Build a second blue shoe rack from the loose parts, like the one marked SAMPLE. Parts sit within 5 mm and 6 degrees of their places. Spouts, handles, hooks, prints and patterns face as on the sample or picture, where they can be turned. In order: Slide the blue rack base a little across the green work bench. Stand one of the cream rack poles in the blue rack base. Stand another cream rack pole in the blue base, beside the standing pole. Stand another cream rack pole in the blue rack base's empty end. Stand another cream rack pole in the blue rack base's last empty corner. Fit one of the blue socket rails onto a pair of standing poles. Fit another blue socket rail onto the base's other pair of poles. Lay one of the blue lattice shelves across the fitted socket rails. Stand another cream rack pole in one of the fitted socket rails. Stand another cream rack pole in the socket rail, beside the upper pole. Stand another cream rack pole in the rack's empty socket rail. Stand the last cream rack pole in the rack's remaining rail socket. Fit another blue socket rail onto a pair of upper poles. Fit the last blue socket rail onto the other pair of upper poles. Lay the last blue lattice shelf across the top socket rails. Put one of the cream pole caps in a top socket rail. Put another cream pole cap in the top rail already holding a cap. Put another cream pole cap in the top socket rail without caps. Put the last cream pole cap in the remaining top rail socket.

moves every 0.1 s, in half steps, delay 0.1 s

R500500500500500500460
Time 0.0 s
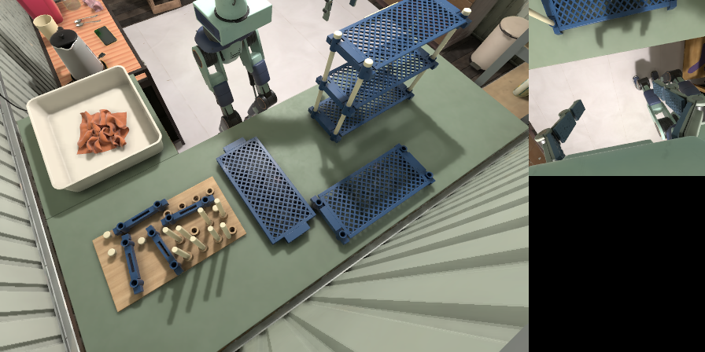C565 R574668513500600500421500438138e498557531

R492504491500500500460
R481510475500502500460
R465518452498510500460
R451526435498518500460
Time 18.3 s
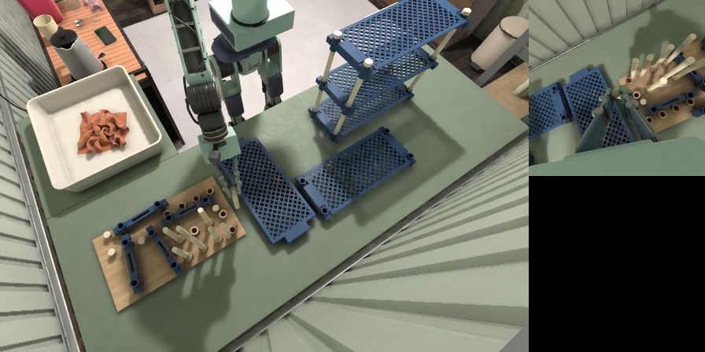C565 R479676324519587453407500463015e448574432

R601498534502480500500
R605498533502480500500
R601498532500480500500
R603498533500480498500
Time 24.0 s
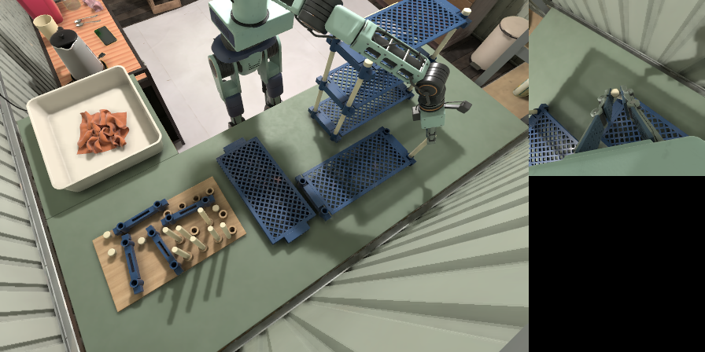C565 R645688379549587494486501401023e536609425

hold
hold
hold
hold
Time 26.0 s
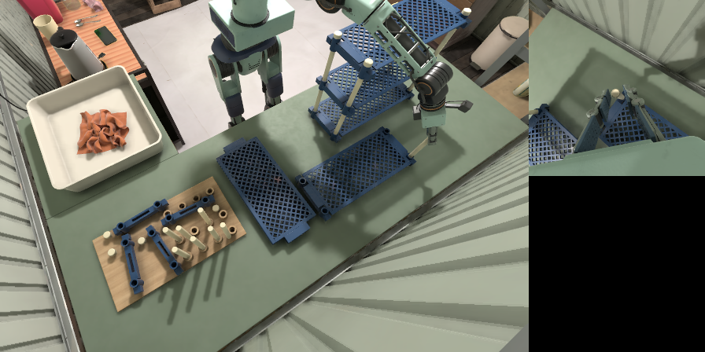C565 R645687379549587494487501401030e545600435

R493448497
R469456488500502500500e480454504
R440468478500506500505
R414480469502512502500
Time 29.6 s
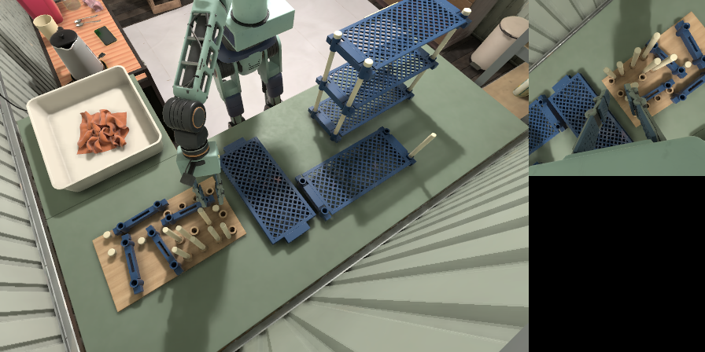C565 R459674313506594467401501484035e476580419

R462524486
R484516491
hold
R500500500
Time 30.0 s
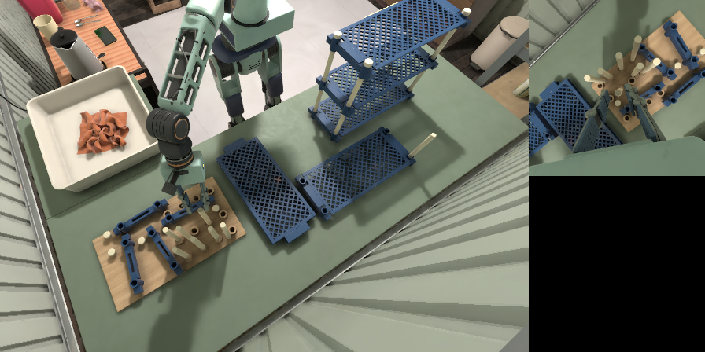C565 R451678310505594467401500487035e471589415

hold
R500502500
R500516500
R502534502498500500500
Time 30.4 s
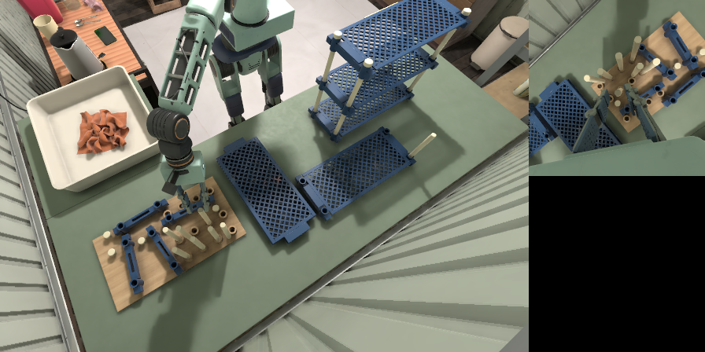C565 R451679310504594466401500487035e471589415

R500548500
R500552500
R500538500
R500520500
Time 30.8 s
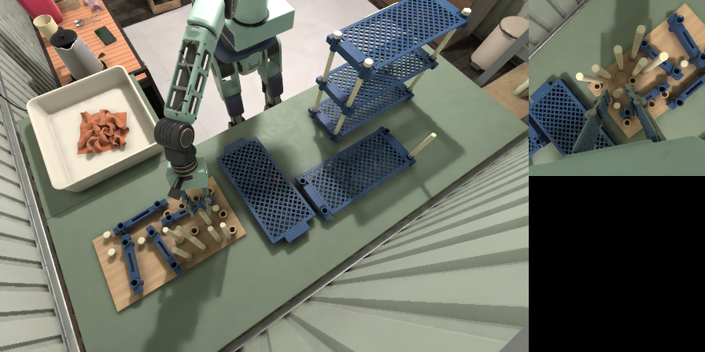C565 R451689310504594466401500487035e471592414

R500508502
hold
hold
R500498500500500500465
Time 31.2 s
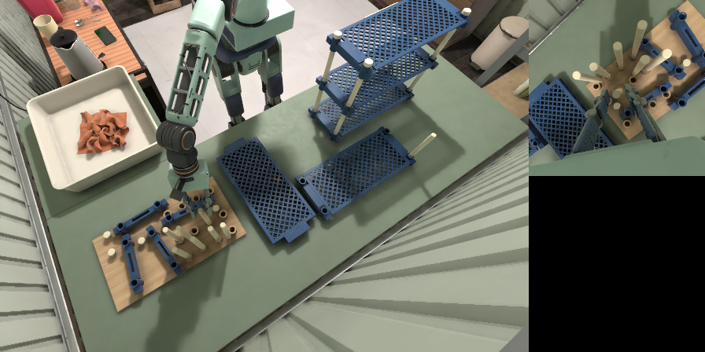C565 R451691310504594466401500487035e471593413

hold
hold
hold
hold
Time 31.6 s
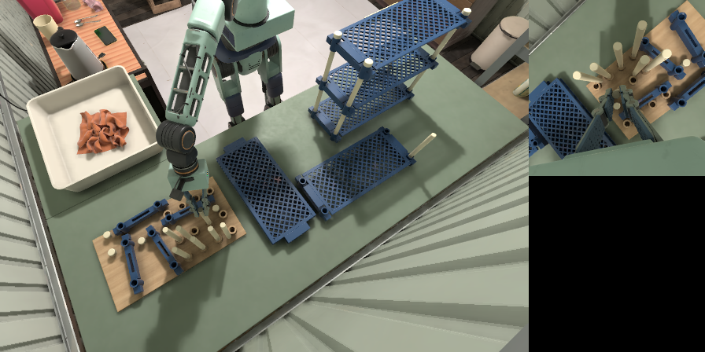C565 R451690310504594466401500487016e471593413

hold
hold
hold
R500484500
R500466500
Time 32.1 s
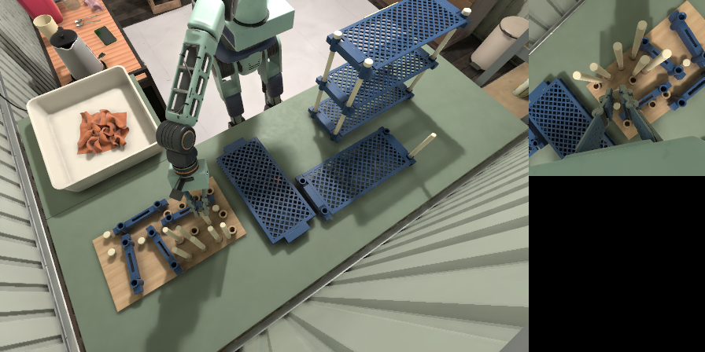C565 R451690311504594466401500487015e471593413

R504450501
R513446505
R539450518500492500500
R568462533500484500500
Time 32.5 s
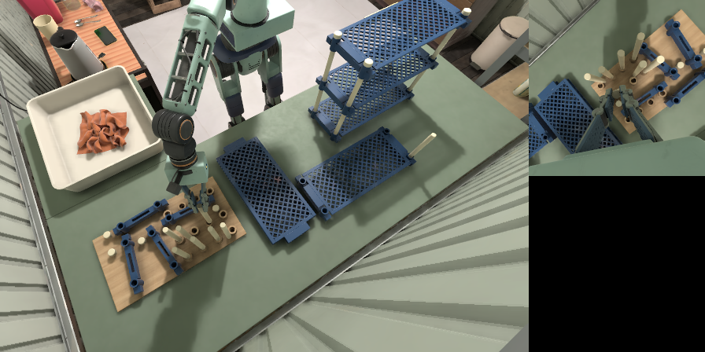C565 R453680311505594466401500486015e472588416

R586478541502476500500
R595488545502466500500
R596494547502462500500
R596494547502462500500
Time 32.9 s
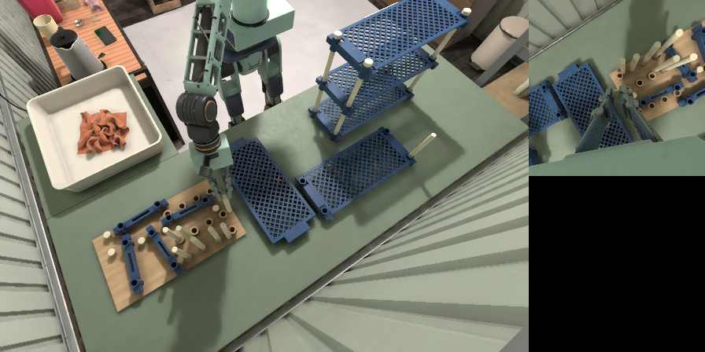C565 R473675321511594467406499465015e477575422

R595496545502462500500
R598496547502462500500
R596496547500462498500
R593496546500462498500e520482516
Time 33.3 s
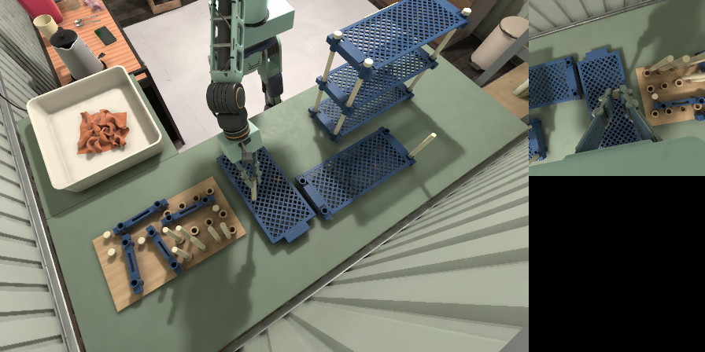C565 R494674331520594472420499440015e481567427

R593496546502462500500
R598496547502462500500
R593496546502462500500
R593498546502462500500
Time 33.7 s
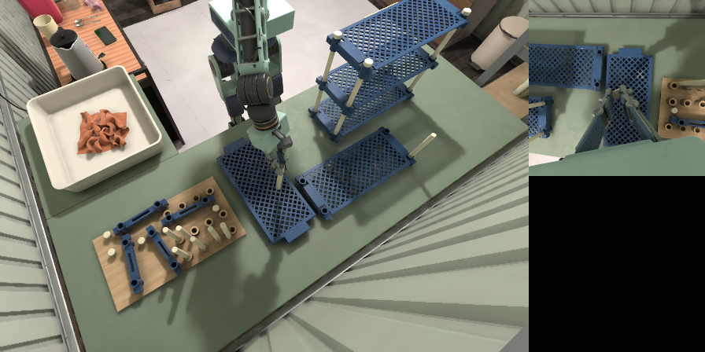C565 R515673341527594479440499420015e486563431

R596498547500462500500
R596496549500462500500
R592496548500462498500
R594498550502462498500
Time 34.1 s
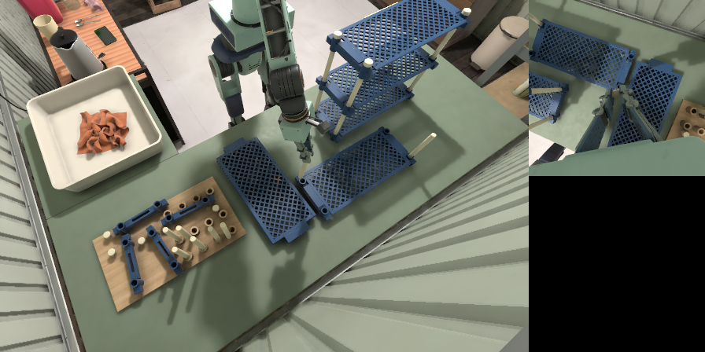C565 R536672352532594488466499406015e491562433

R592500550502462500500
R595498552500462500500
R592498550500464500500
R590498550500464500500
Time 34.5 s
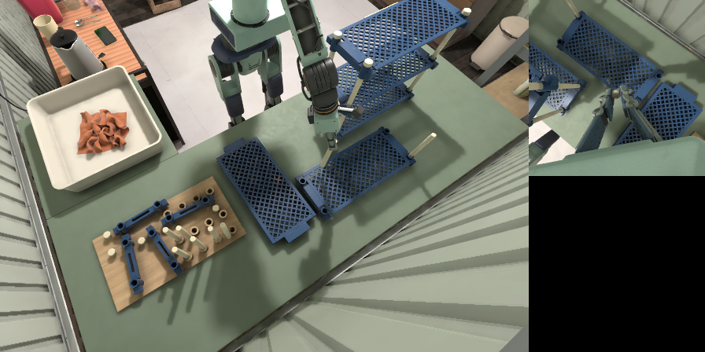C565 R556672363534594498495500400015e497563433

R591500552500462498500
R593500554502462498500
R591500554502462500500
R589500553500462500500
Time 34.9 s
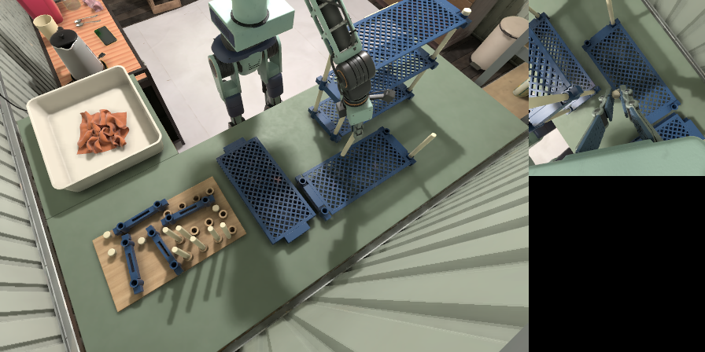C565 R576672375533594508523500403015e505566432

R592500556500462498500
R587502555500464498500
R589502555500462498500
R589502555500462500500
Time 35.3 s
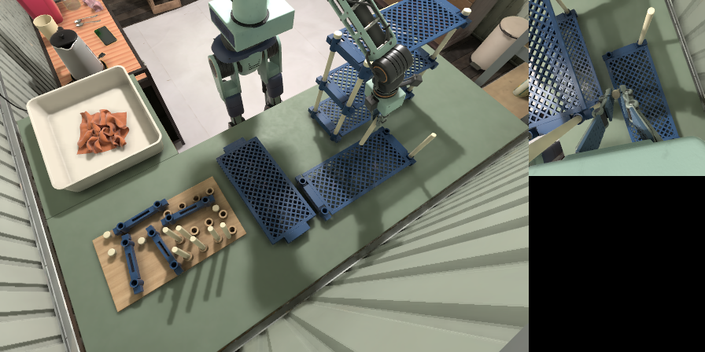C565 R596672387530594517550500414015e515572431

R588502557500464500500
R585504556500466500500
R587510555500468498500
R585518554500474498500
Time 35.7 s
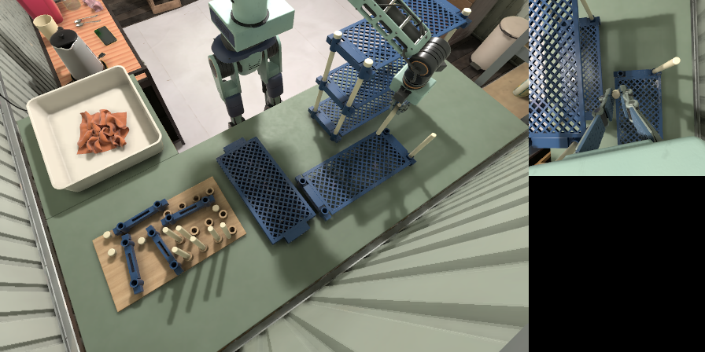C565 R616673399523594525572501431015e529581432

R562524540500484498500
R535526521
R514518507
R502506502500500500500
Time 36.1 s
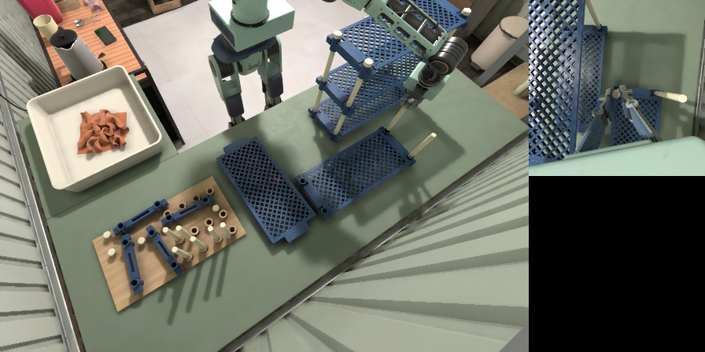C565 R627678407521594527579500439015e540592434

hold
hold
R500510500
R502518502
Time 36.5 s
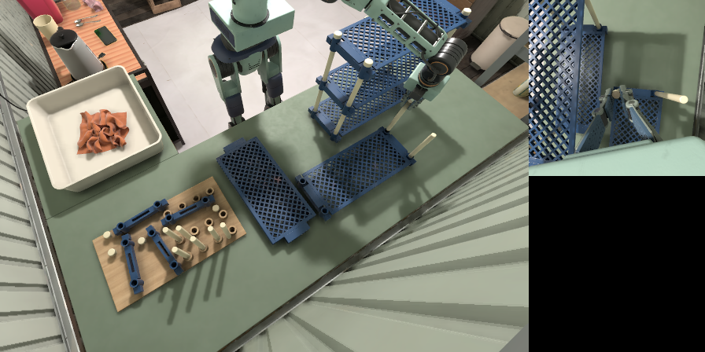C565 R627679407521594527579500439015e541592435

R502520502
R500516500
R498522500500500502500
R500530500
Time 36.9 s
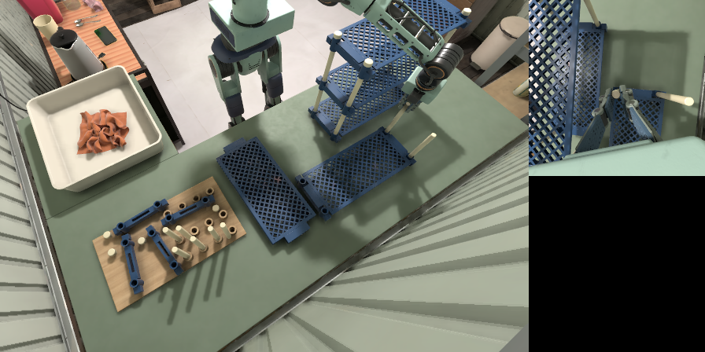C565 R628683407521594527579500439015e541594434

R500532500
R498532500
R498528500
R498526500501500504500
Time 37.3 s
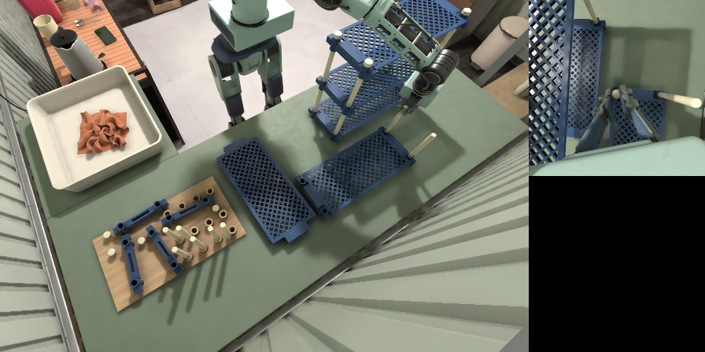C565 R628687407521594527579500439015e542597434

hold
R498526502
hold
hold
R498516500498500502500
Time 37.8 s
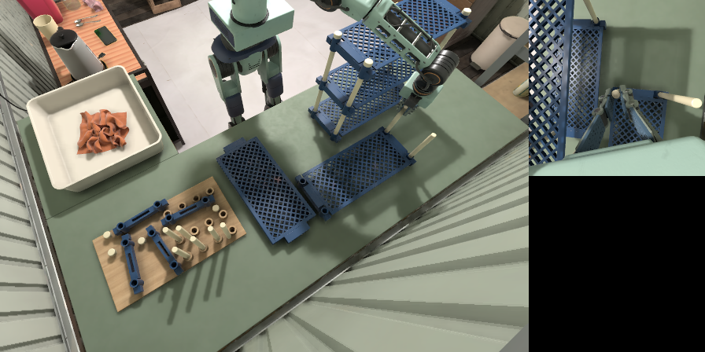C565 R628687407520594527579501439015e543598434

R500506500498500500515
hold
R500504500
hold
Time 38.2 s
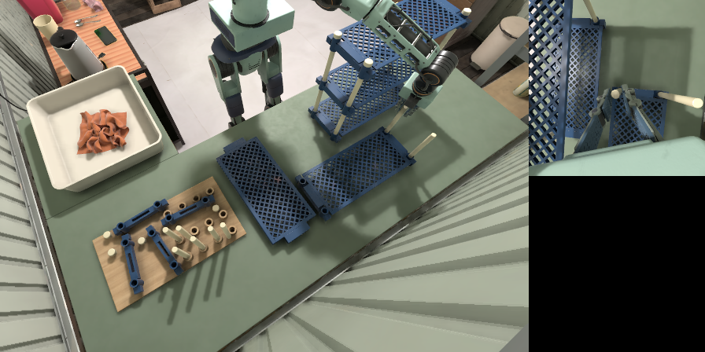C565 R628688407520594527579501439029e542597434

hold
hold
hold
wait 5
R500486500
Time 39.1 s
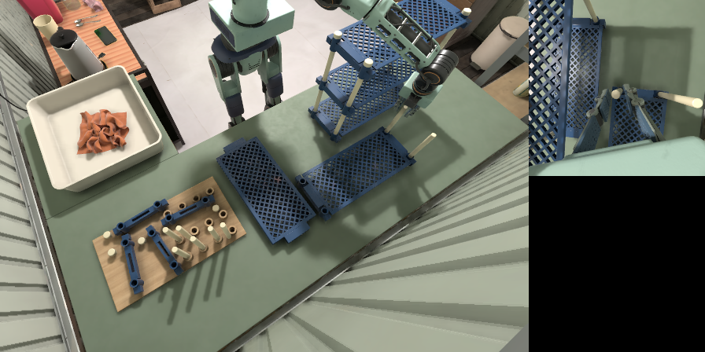C565 R628687407520594527579500439030e542596434

R500468500
R500444500
R500430500
R500436500
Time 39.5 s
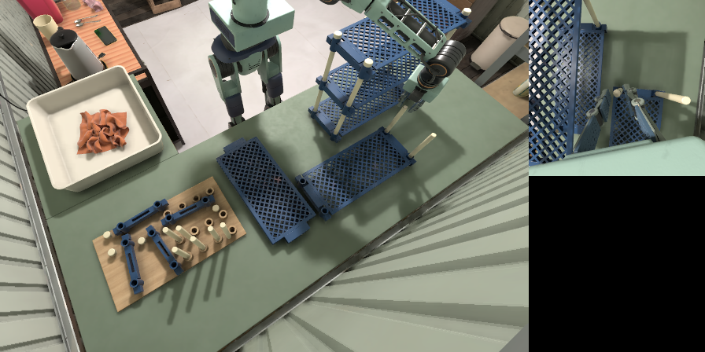C565 R628678407520594527579500439030e541593435

R500452500
R502474500
hold
R500502500
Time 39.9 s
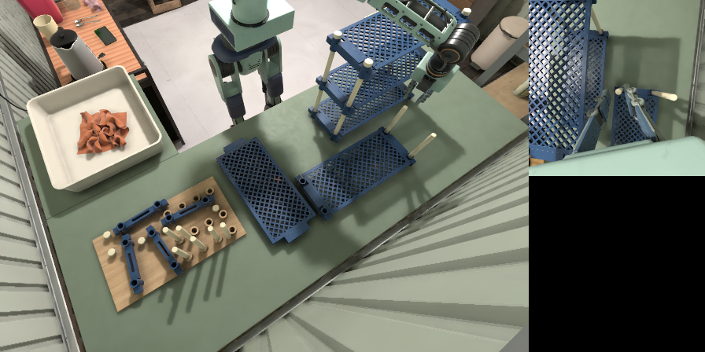C565 R628669407520594527579500439030e541589436

hold
hold
B499497500
B499492500
B500487500
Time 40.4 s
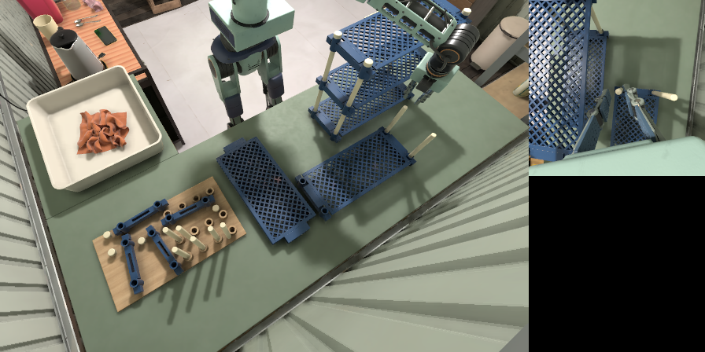C565 R627670407520594527579500439030e540589436

B500482500
B500477500
B500473500
B500469500
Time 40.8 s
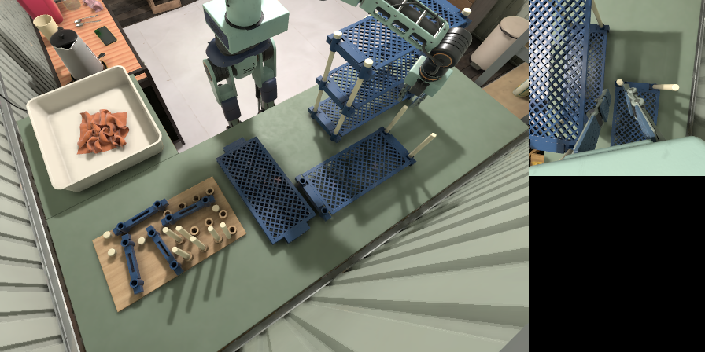C565 R621670403520594527579500439030e534589432

B500467500
B499466500
B499465500
B500464500
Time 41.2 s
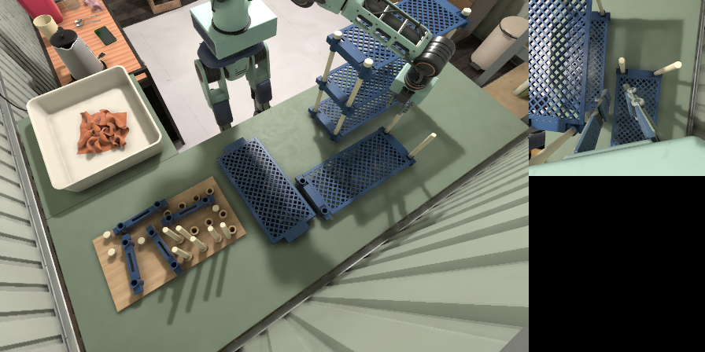C565 R609670395520594527579500439030e522589424

B500465501
B500467501
B500470500
B500472500
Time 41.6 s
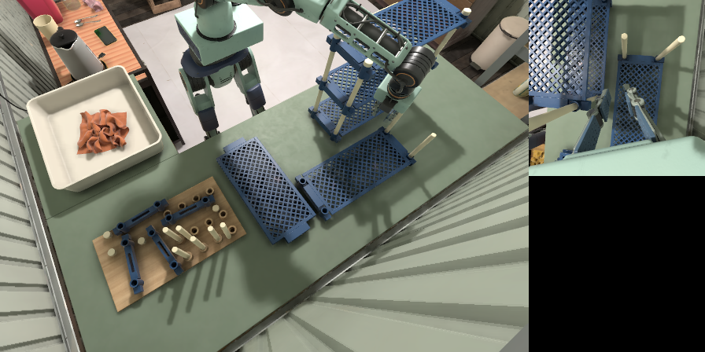C565 R596670387520594527579500439030e509589416

B499477500
B499481500
B500486500
B500491500
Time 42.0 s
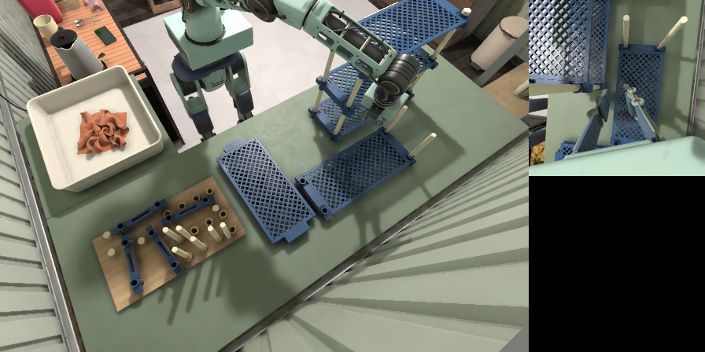C565 R587670382520594527579500439030e500589410

hold
hold
hold
hold
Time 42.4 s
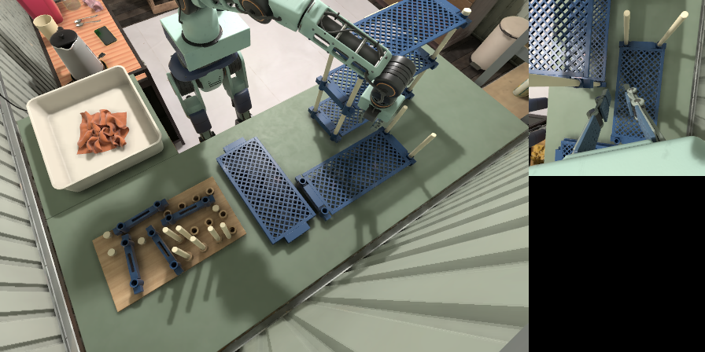C565 R585670381520594527579500439030e498589409

hold
R483500489500500500505
R464502477500502500500
R442502459500510500500
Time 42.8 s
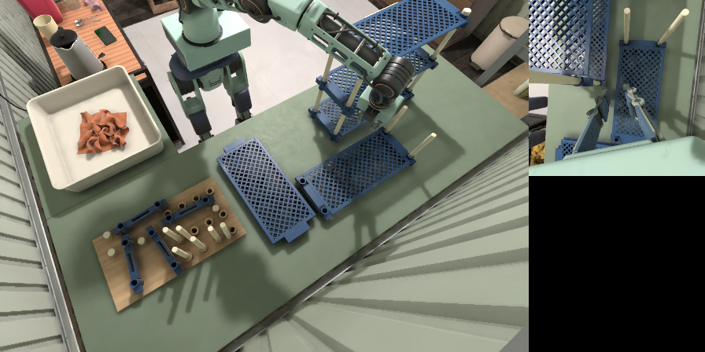C565 R583670379520594527579500439034e497589409

R428502448500516500500
R419502444500518500500
R416502442500520500500
R416502442500520500500
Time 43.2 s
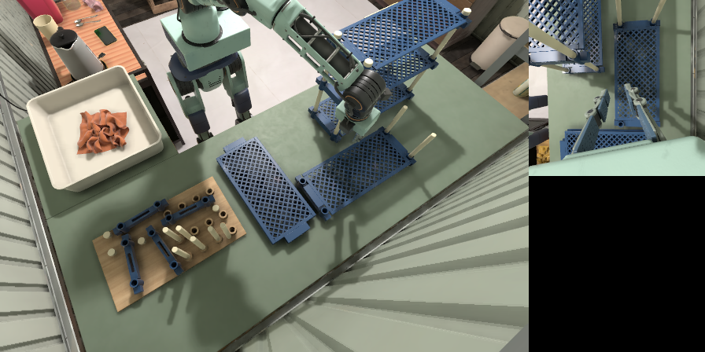C565 R567670367524594524571500429035e486581404

R416502440500520500500
R416504440500520500500
R416504440500522502500
R416504442500522502500
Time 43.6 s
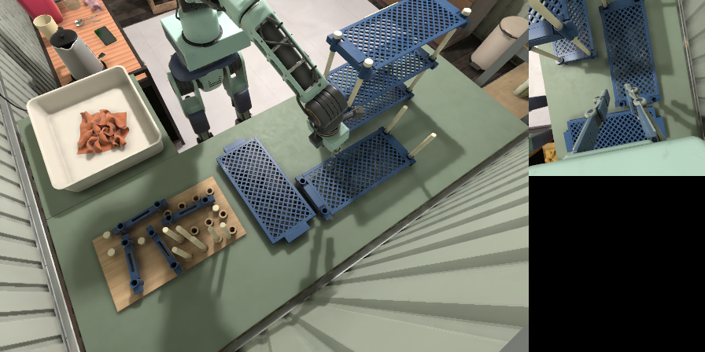C565 R548671354528594520559500419035e473576401

R418502442500520500500
R418502442500520500500
R416504442500522500500
R416504442500522500500
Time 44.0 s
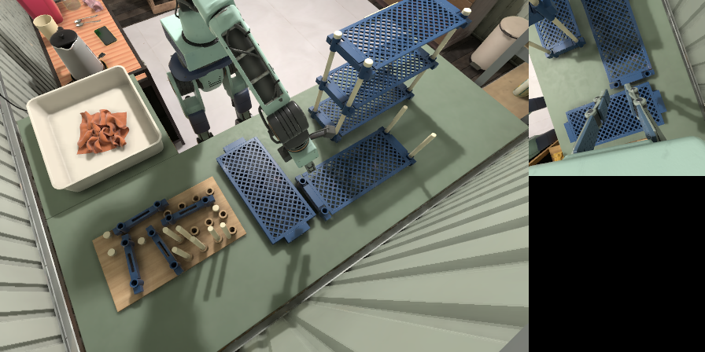C565 R532672343530594516547500412035e463574398

R418504442500520500500
R418504440500520500500
R416504442500520500500
R419502444500520500500
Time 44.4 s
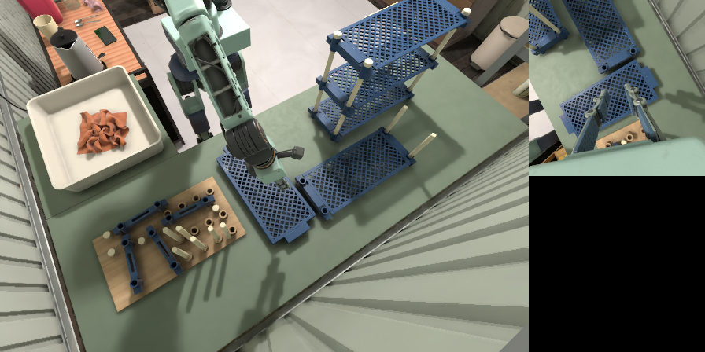C565 R511673328533594510530500405035e454575396

R418504442500522502500
R416504440500522502500
R418504442500520500500
R416504442500522500500
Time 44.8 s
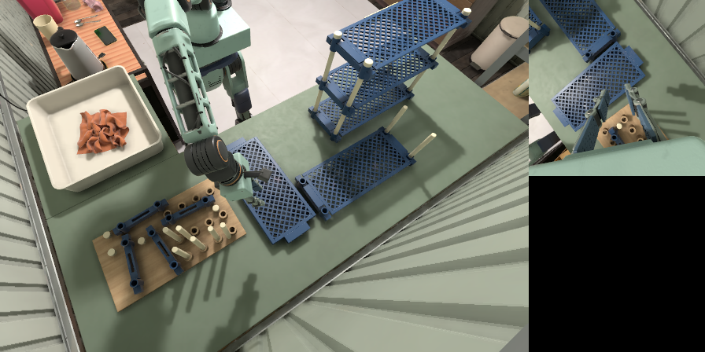C565 R492673315534594505514501401035e446580392

R419506444498522500500
R421512443498518500500
R425518446500516500500
R445524461500510500500
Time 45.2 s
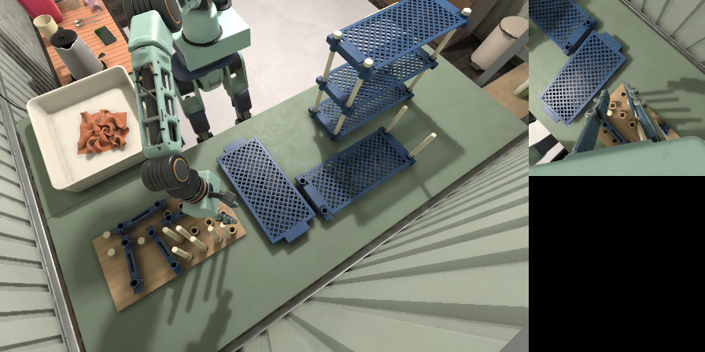C565 R474675303534594500499501400035e440588388

R469526478
R488516492
hold
hold
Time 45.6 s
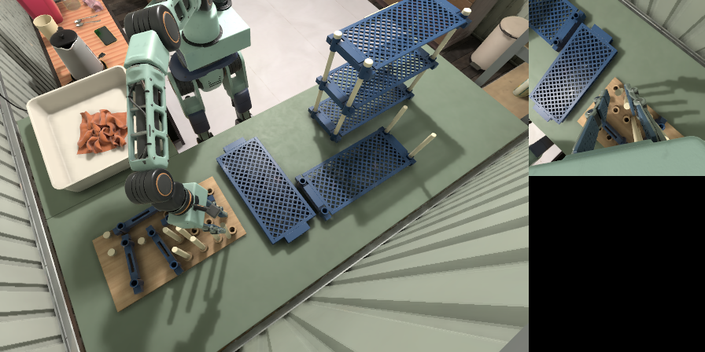C565 R468679298535594499496501400035e437596385

hold
R502516498500502500500
R504534497
R502548500
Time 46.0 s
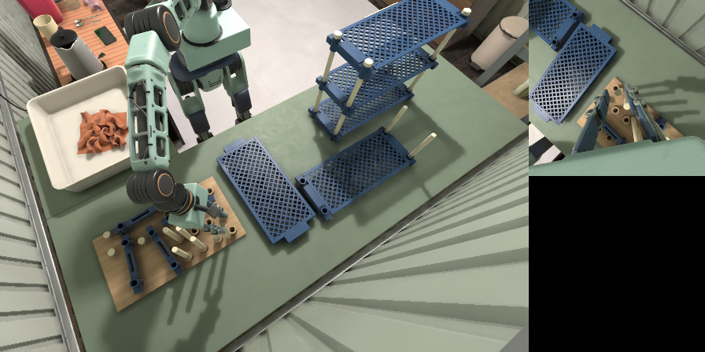C565 R468682298534594499495501400035e437596385

R500548500498500500500
R500536500
R500518500
R500508500
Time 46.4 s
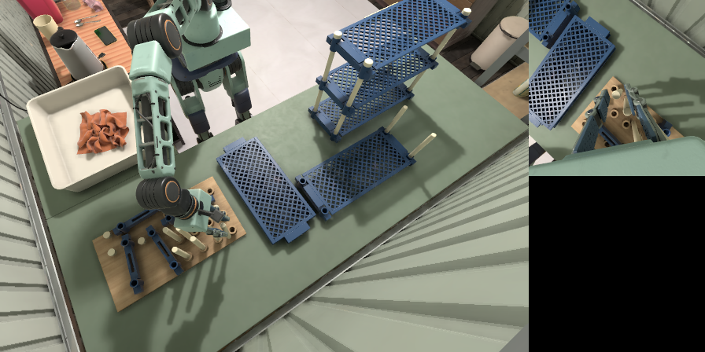C565 R469690298534594498495500400035e437600384

hold
hold
R500498500500500500465
hold
R500500500
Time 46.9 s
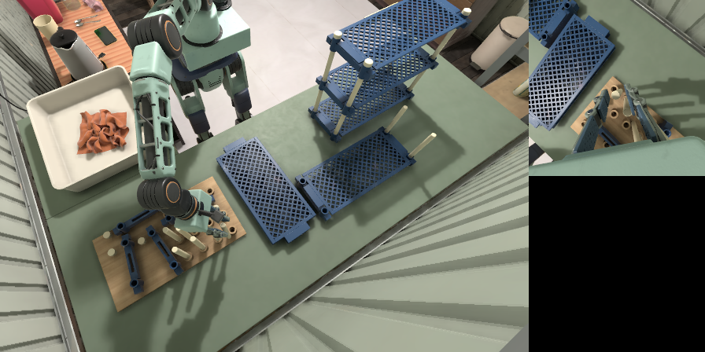C565 R469691298534594498495500400035e437600383

hold
hold
hold
hold
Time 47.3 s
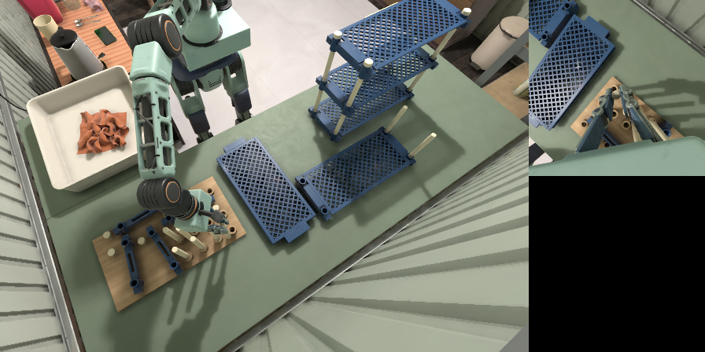C565 R469691298534594498495500400015e437600383

hold
R500486500
R500470500
R502452502
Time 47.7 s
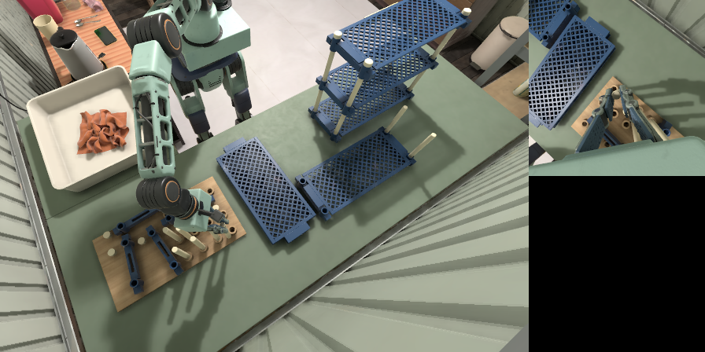C565 R469689298534594498495500400015e437600384

R511446502
R534450507500504500500
R560462514500508500500
R582474521502512502500
